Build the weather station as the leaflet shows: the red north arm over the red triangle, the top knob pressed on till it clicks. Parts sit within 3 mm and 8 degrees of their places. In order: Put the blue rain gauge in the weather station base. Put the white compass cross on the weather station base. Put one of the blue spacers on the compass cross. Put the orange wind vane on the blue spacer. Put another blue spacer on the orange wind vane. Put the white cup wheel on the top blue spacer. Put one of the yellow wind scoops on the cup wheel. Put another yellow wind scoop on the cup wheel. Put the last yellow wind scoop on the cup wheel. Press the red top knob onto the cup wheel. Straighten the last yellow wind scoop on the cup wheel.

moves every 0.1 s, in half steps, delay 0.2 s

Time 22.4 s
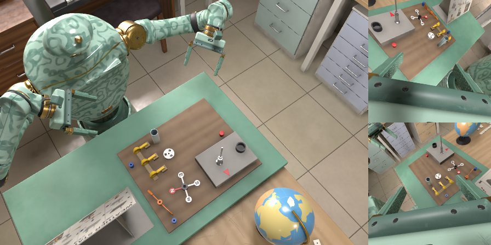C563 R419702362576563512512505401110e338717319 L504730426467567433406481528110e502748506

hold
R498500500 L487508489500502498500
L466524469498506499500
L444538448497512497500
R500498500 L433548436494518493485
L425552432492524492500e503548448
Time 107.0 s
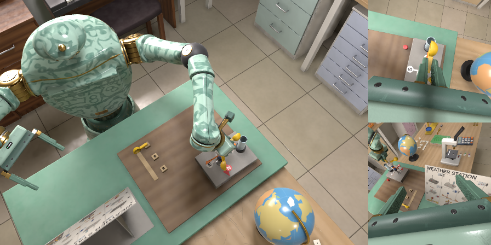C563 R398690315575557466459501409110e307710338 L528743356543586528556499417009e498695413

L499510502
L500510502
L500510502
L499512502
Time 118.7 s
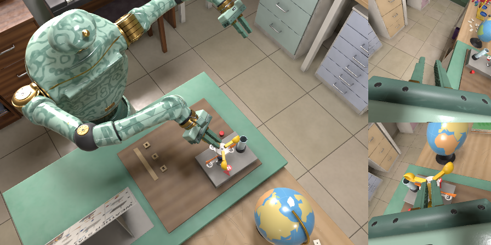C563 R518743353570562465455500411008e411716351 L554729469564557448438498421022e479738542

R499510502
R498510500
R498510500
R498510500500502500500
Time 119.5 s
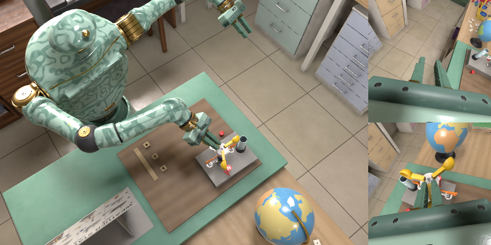C563 R518748353570562465455500411008e411718350 L554729469564557448438498421022e479738542

R500498500500502500500
R500498500500504500500
hold
hold
hold
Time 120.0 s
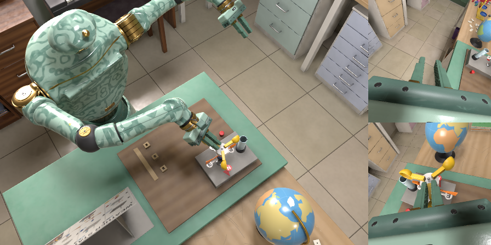C563 R518748353569562464454500411008e411718351 L554729469564557448438498421022e479738542

R498498500500500500513
hold
hold
hold
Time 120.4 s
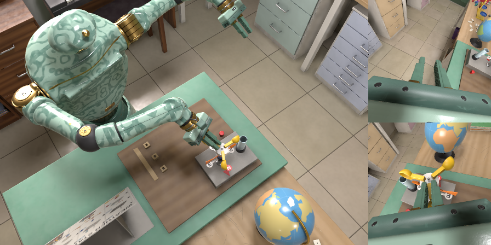C563 R518748353569562463453500412019e412718351 L554729469564557448438498421022e479738542

R487490507e492484494 L492506485
R467472516 L480516462502502500500
R446452514 L467526436502506501500
R430442499 L460534415502508501500
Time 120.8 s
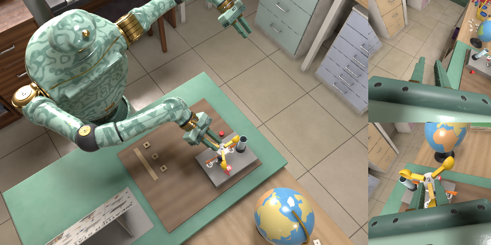C563 R517747354569563463453499411021e411717350 L553729468564557448438498421022e479738542

R419440481500498498500 L458538405503510503500
R412444468 L455540404503512503500
R408450461500498498500 L455540402503514503504
R408452461500496498500 L455540402503514503500
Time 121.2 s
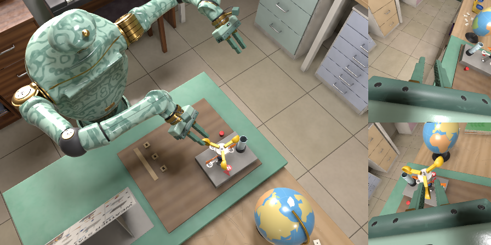C563 R504736354570561463454500411021e401708341 L546736451561559447435499424022e482734539

R408452461500496498500 L457538403505514505507
R408452461500496498500 L457538403505514505500
R406452462500496498500 L457540403505514503507e545458433
R405452460500496498500 L459540401505514503500e541458426
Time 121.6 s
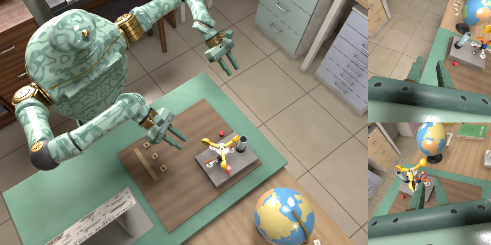C563 R485726346572560465456500410021e383703329 L537745431554562443428500431032e490726531

R408452461 L460540405505514503503e537464418
R410454463500498498500 L460546405505512503500e538472412
R422458468 L464556414503512503500e531486418
R435466473500498500500 L469570425503512503500e527500425
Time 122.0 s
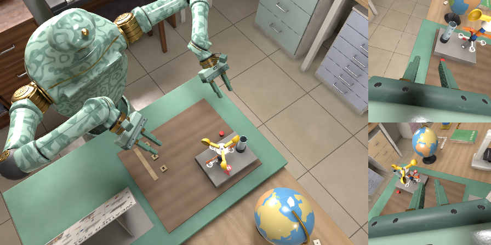C563 R466717338574558466459500409021e363701322 L529753410547565441421500438042e499718515

R457476484 L477580450502510501500e520516439
L490582476502508501500e514530464
L500568492e508530482
R500498502 L505550497500502500500e505520486
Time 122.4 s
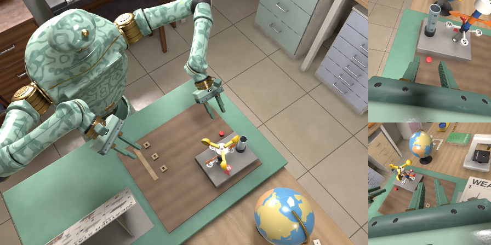C563 R452710333575557467460501408021e350701320 L522768394541568439417500445042e505717499

L505530495
L506520492
L504512493
hold
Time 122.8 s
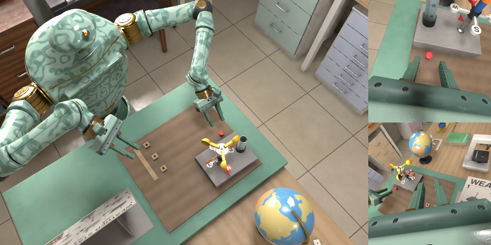C563 R452709333575557467460501408021e349701320 L523779392539569439415500447042e506722496

L500498500
hold
hold
L508512490500502500500
L516524480
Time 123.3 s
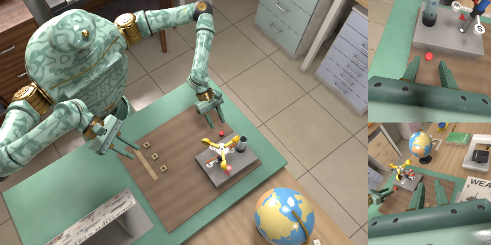C563 R452709333575557467460501408021e349701320 L523781391539569439415500447042e507722494

L516530473498502500500
L516528475
L512522481
L507516486
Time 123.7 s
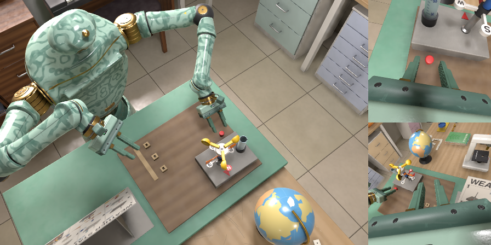C563 R452710333575557467460501409021e349701320 L526785388538569438415500448042e507725490

L504508493
hold
hold
hold
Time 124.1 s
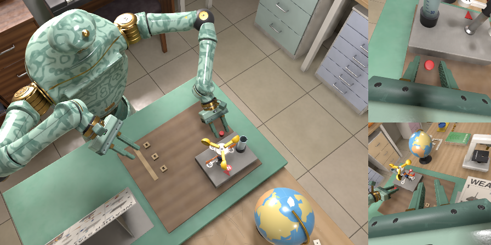C563 R452710333575557467460501408021e349701320 L528789384538568438415500448042e508727487

L498498500500500500470
hold
hold
hold
L500488500
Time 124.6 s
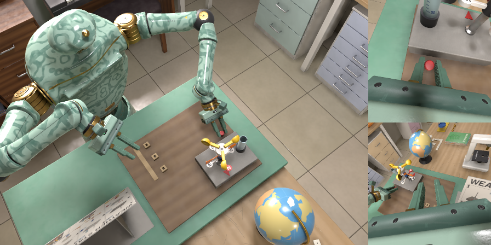C563 R452710333575557467460501408021e349701320 L528789384538568438415500448023e508727487

L500472500
L500446500e497468505
L500422498e496454507
L498402492500498500500e494450501
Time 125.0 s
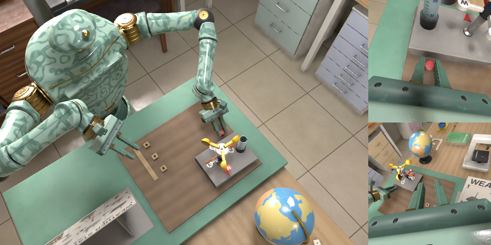C563 R452710333575557467460501408021e349701320 L528787384538568438415500448021e508726487

L498392484e493448496
L496390474500498500500e491446482
L495392464e490446469
L492398451500498500500e486446454
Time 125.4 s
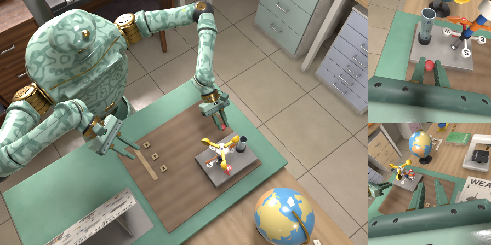C563 R452709333575557467460501408021e349701320 L528768383538568438415499447021e507716488

L490406435500496500500
L489420422
L489432414500496498500
L487446417
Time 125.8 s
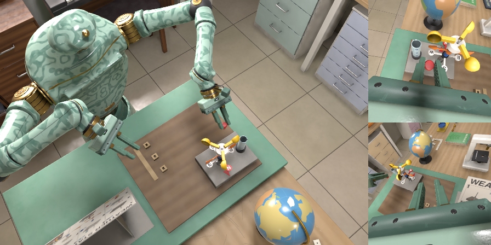C563 R452709333575557467460501409021e349701320 L526747373539569438416499446021e504705479

L488460427
L490480445
L495502464
L498514482
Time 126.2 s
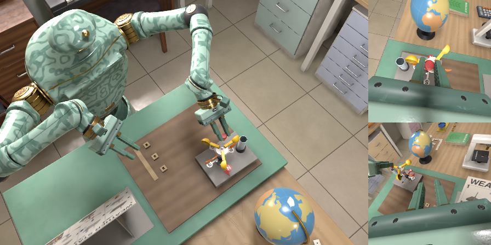C563 R452710333575557467460501409021e349701320 L523735356540569439417499444021e499699461

L499518494
L498514500500500500500
L500510500
L500506500
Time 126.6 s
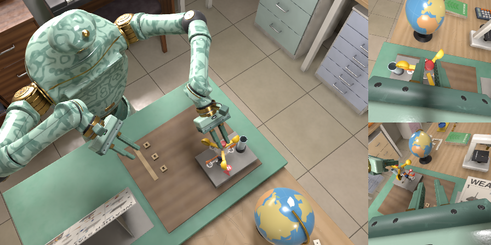C563 R452710333575557467460501408021e349701320 L523737350540568439417499444021e498701456

hold
L499500502
hold
hold
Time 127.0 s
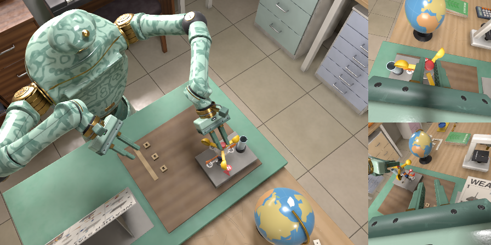C563 R452710333575557467460501408021e349701320 L523739350540568439417499444021e499701456

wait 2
L500502502
L500506502498500500500
L499510502
L498510500
L498510500
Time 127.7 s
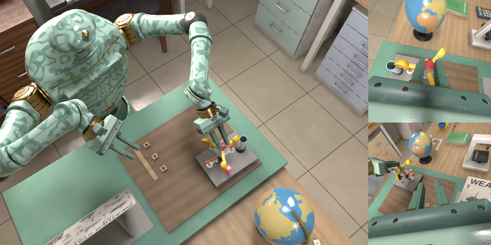C563 R452710333575557467460501408021e349701320 L523740351540568439417499444021e499702456

L498510500
L499512502
L500514500
hold
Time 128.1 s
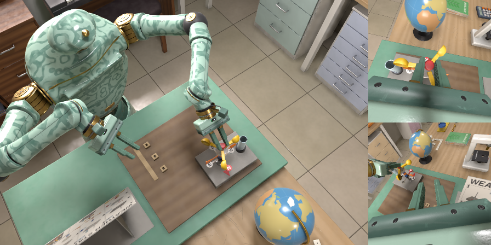C563 R452709333575557467460501408021e349701320 L523742351540568439417499444021e499703457

hold
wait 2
L499506502
L499512502
L499516502
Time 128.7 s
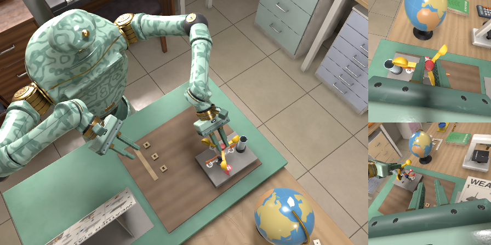C563 R452709333575557467460501408021e349701320 L523743351540568439417499444021e500704457

L500520500
L500522500
hold
hold
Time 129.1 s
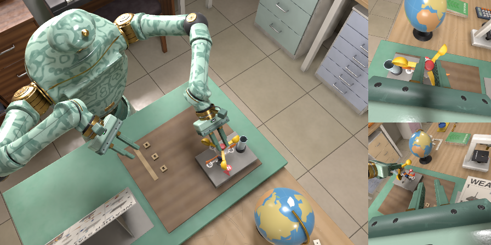C563 R452709333575557467460501408021e349701320 L523744351541567438417499444021e500704457

L498508500
L500500500
L498498500
L498496500
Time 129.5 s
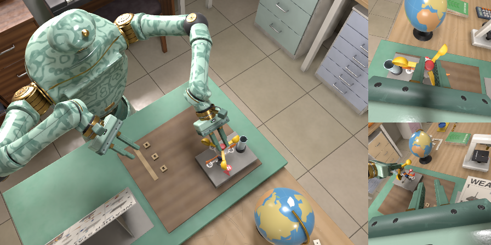C563 R452710333575557467460501408021e349701320 L523744351541567438417499444021e500704457

hold
hold
L498496500500500500514
hold
hold
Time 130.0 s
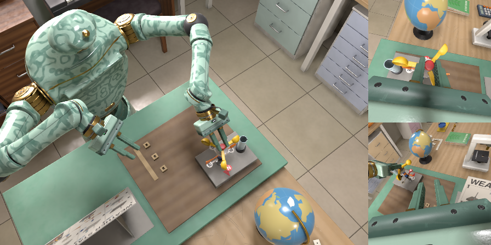C563 R452709333575557467460501408021e349701320 L523744351540568439417499444021e500704457

hold
L494490510
L484472527
L475448541500500500524e496462542
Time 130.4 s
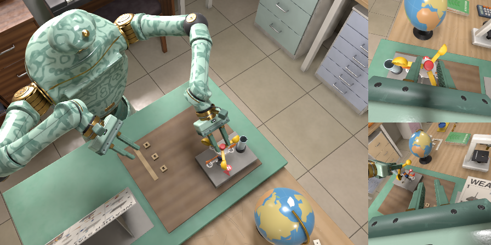C563 R452709333575557467460501408021e349701320 L523743351540568439417499444035e500704456

L469428549
L467420549500500500534
L468418547
L473426540
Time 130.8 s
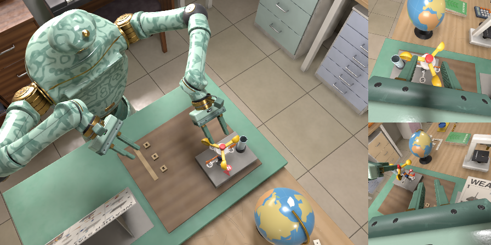C563 R452709333575557467460501408021e349701320 L519736357540568439417499444052e499697464

L479442530
L484462520
L492482510
hold
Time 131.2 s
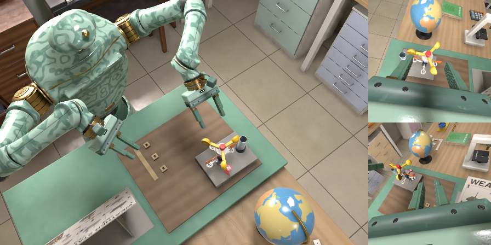C563 R452709333575557467460501408021e349701320 L513719366540568438417499444070e497690472

hold
hold
L498522490502484501500
L493546479505468505486
